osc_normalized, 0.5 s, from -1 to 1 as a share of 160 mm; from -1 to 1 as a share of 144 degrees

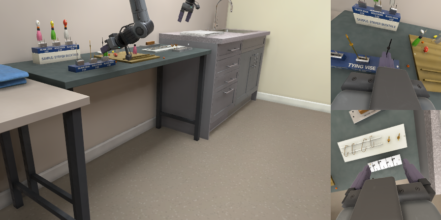R 256 -450 1043, 34 0 -94, 0 -100 0, 94. L 173 406 904, 90 5 -43, 5 -100 -1, 1. Base. Camera -908 1319 1099, 56 -75 -35, -80 -60 3

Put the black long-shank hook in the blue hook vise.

[0.000, 0.000, 0.000, 0.000, 0.000, 0.000, -1.00, 0.004, 0.005, -0.089, 0.000, 0.000, 0.000, 1.00, 0.000, 0.000, 0.000]
